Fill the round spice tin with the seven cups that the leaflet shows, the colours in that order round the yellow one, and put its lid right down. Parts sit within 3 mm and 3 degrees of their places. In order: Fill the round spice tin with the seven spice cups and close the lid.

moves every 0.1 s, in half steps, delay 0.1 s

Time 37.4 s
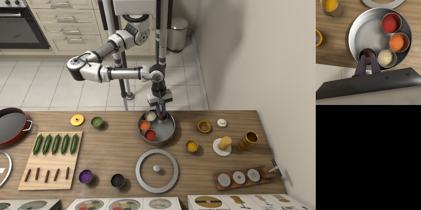C556 R508702374510594468405500469014e413658408

R396484491501526502500
R387494490503528500500
R389500492503530500500
R387500490500534500500e448504582
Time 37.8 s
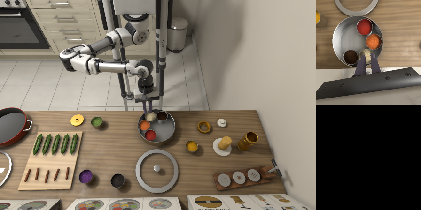C556 R487699372504594468401500487014e400658424

R389500492500534500500e454498583
R387500493501534502500e460500578
R389500492501534502500e469504573
R387502490503534500500e472506571
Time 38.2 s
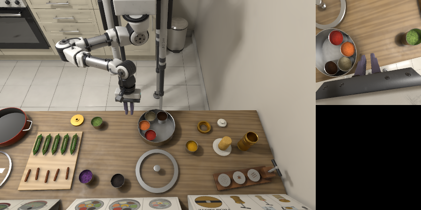C556 R465699371496595468401500511014e392659440

R387500490502532499500
R387506493500530500500
R397508493501526502500
R411514494501520502500
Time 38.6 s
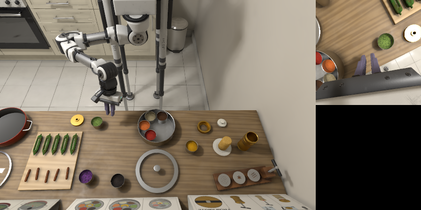C556 R442699369490595470405500532014e388661453

R435516495500514500500
R460518498500508500500
R480514498
R493508498500502503500
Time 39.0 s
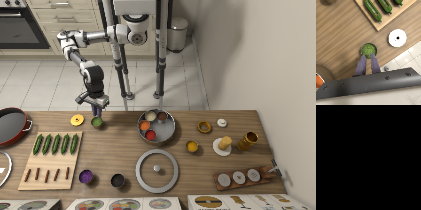C556 R430703369488595472408500540014e387663458

hold
hold
hold
R499512496
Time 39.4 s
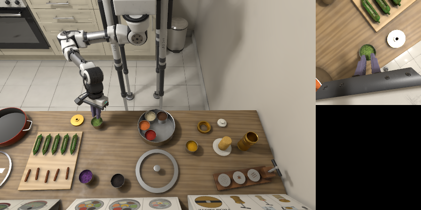C556 R430703369487595471409499541014e387663458

R498522488e501502494
R498532484
R497532487
R498528491
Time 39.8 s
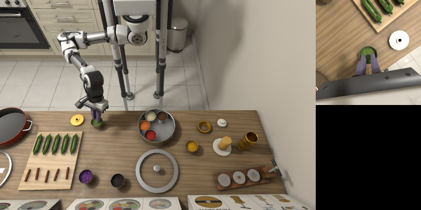C556 R429709366487595472409499541014e388665456

R498520494500500500517
R500512497
R500506500
hold
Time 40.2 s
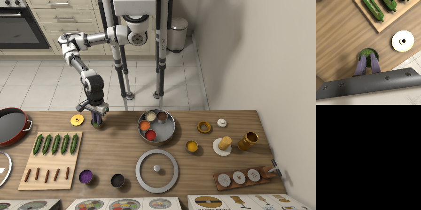C556 R429712365487595472409499541026e388666456

hold
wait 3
R500488500
R500470500
R503442500500498500500
